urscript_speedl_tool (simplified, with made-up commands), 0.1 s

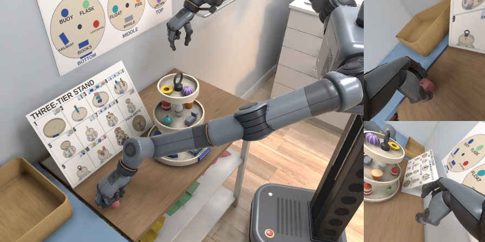R -11 667 1174, 0 100 0, -88 0 -47, 27, tips 17 16 123, 26 76 125, 6 44 74, -13 40 66. L -230 933 635, 0 100 1, 84 0 55, 40, tips 17 -19 124, 26 -75 125, 6 -75 125, -13 -40 66. Base. Camera 970, 0 68 74, 100 0 0

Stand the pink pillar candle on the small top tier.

right: speedl(in_tool([0.000, 0.000, 0.000, 0.00, 0.00, 0.00]), a=5)
right: rq_move(182)
right: set_thumb([0.000, 0.000, 0.000])
right: set_index([0.000, 0.000, 0.000])
right: set_middle([0.000, 0.000, 0.000])
right: set_ring([0.000, 0.000, 0.000])
left: speedl(in_tool([0.000, 0.000, 0.000, 0.00, 0.00, 0.00]), a=5)
left: rq_move(149)
left: set_thumb([0.000, 0.000, 0.000])
left: set_index([0.000, 0.000, 0.000])
left: set_middle([0.000, 0.000, 0.000])
left: set_ring([0.000, 0.000, 0.000])
set_base([0.000, 0.000, 0.00])
